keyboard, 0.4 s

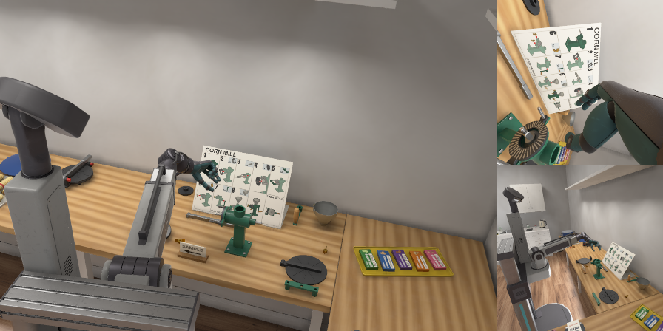R -84 1023 1569, 71 67 -20, 27 0 96, 55, tips 15 12 122, 24 82 123, 7 83 123, -8 31 78, -18 32 70. Base. Camera 1285, 3 51 86, 100 -5 0

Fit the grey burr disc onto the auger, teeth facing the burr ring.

> d2 s1 B 18 38 0.0
